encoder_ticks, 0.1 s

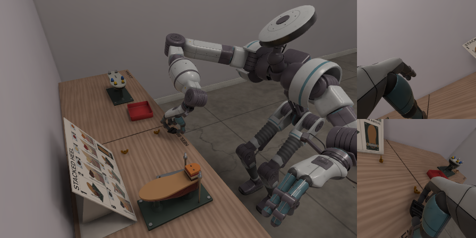R joints 141 34 -111 118 71 -102 140, 689 -130 44, 1 0 -100, 52 -86 1, 25, tips 24 27 133, 25 90 136, 9 56 79. L joints 52 61 18 117 44 -63 24, 744 562 280, 61 9 -78, -78 -11 -62, 119, tips 21 14 152, 30 -130 154, 6 -130 154. Torso joints 288. Base. Camera 1097 730 761, -38 -74 -56, -88 47 -3
3650,2436,783,3386,2858,886,3644,25,24,27,133,25,90,136,9,56,79,2640,2741,2249,3379,2543,1328,2319,119,21,14,152,30,-130,154,6,-130,154,288,0,0,2048

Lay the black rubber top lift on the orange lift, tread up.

3692,2420,818,3374,2892,878,3569,10,24,33,132,26,83,134,9,56,78,2640,2741,2248,3377,2544,1329,2318,119,21,13,152,30,-130,154,6,-130,154,288,0,0,2048
